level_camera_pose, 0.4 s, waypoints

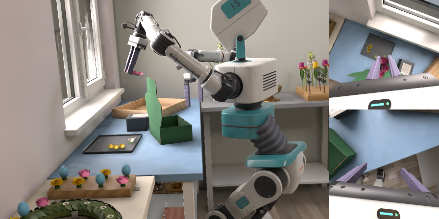R 138 422 2191, 0 100 0, 56 0 83, 128. L -187 199 1934, -38 92 -6, -39 -10 91, 28. Base. Camera 543, -1 20 98, 100 7 0
R535606798500600500556500583128 L453550733462592494461490591028 B500500500

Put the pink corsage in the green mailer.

L476547738462592493461490591026
